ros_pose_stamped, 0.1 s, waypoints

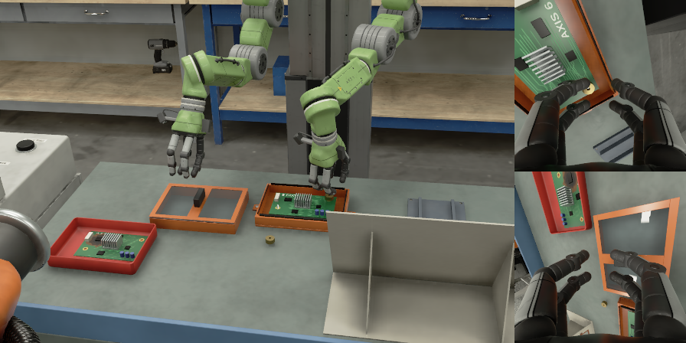R 535 -289 137, 46 -10 -88, -88 10 -47, 29, tips 19 -23 147, 18 22 146, -18 22 146, -18 -22 146. L 432 66 69, -25 8 -96, -87 42 26, 29, tips 19 22 147, 18 -22 147, -18 -23 146, -18 22 146. Base. Camera 1821 212 917, -84 -20 -50, -21 98 -5
right_pose: {position: {x: 0.5355, y: -0.2886, z: 0.1369}, orientation: {x: -0.643, y: 0.727, z: -0.194, w: 0.143}}
right_gripper: {position: 0.0287}
right_thumb: {thumb_x: 0.0186, thumb_y: -0.0226, thumb_z: 0.1468}
right_index: {index_x: 0.0184, index_y: 0.0221, index_z: 0.1463}
right_middle: {middle_x: -0.0184, middle_y: 0.0220, middle_z: 0.1464}
right_ring: {ring_x: -0.0184, ring_y: -0.0222, ring_z: 0.1464}
left_pose: {position: {x: 0.4318, y: 0.0662, z: 0.0692}, orientation: {x: 0.528, y: -0.839, z: -0.103, w: 0.085}}
left_gripper: {position: 0.0288}
left_thumb: {thumb_x: 0.0188, thumb_y: 0.0225, thumb_z: 0.1467}
left_index: {index_x: 0.0184, index_y: -0.0223, index_z: 0.1466}
left_middle: {middle_x: -0.0184, middle_y: -0.0226, middle_z: 0.1464}
left_ring: {ring_x: -0.0184, ring_y: 0.0220, ring_z: 0.1462}
base: {forward: 0.0000, left: 0.0000, turn_left: 0.000}

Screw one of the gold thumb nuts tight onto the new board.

right_pose: {position: {x: 0.5353, y: -0.2887, z: 0.1368}, orientation: {x: -0.643, y: 0.727, z: -0.192, w: 0.145}}
right_gripper: {position: 0.0280}
right_thumb: {thumb_x: 0.0185, thumb_y: -0.0221, thumb_z: 0.1469}
right_index: {index_x: 0.0184, index_y: 0.0221, index_z: 0.1465}
right_middle: {middle_x: -0.0184, middle_y: 0.0223, middle_z: 0.1465}
right_ring: {ring_x: -0.0184, ring_y: -0.0225, ring_z: 0.1465}
left_pose: {position: {x: 0.4313, y: 0.0679, z: 0.0697}, orientation: {x: 0.710, y: -0.689, z: -0.140, w: 0.042}}
left_gripper: {position: 0.0278}
left_thumb: {thumb_x: 0.0188, thumb_y: 0.0216, thumb_z: 0.1463}
left_index: {index_x: 0.0184, index_y: -0.0224, index_z: 0.1466}
left_middle: {middle_x: -0.0184, middle_y: -0.0212, middle_z: 0.1459}
left_ring: {ring_x: -0.0184, ring_y: 0.0214, ring_z: 0.1460}
base: {forward: -0.0004, left: 0.0000, turn_left: 0.000}
